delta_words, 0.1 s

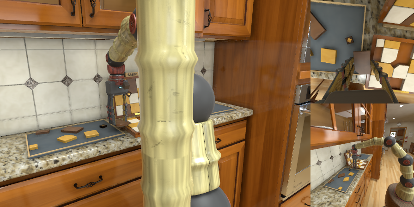R -176 289 915, -1 100 0, 75 1 66, 54. Base. Camera 351, 0 23 97, 100 2 0

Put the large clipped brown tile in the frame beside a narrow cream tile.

R right 41 away 35 cw 3 tipright 1 close 5 B500500500
